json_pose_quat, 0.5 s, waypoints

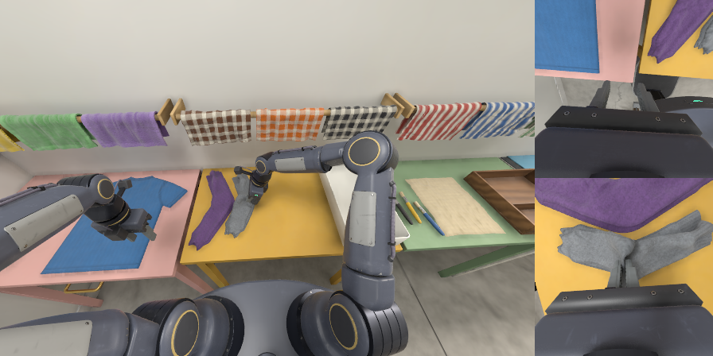R 494 53 58, 2 37 -93, 100 -5 0, 7. L 290 360 172, -1 1 -100, 0 -100 -1, 48. Base. Head -3 49. Camera 51 -3 691, 66 -3 -75, -5 -100 0
{"right": {"position": [0.494, 0.053, 0.058], "rotation": [0.129, -0.712, -0.676, -0.136], "gripper": 0.007}, "left": {"position": [0.290, 0.360, 0.172], "rotation": [0.003, -1.000, 0.000, 0.004], "gripper": 0.048}, "base": [0.000, 0.000, 0.000], "head": [-0.052, 0.849]}

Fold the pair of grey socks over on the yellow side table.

{"right": {"position": [0.488, 0.034, 0.117], "rotation": [0.094, -0.714, -0.688, -0.096], "gripper": 0.006}, "head": [-0.054, 0.849]}
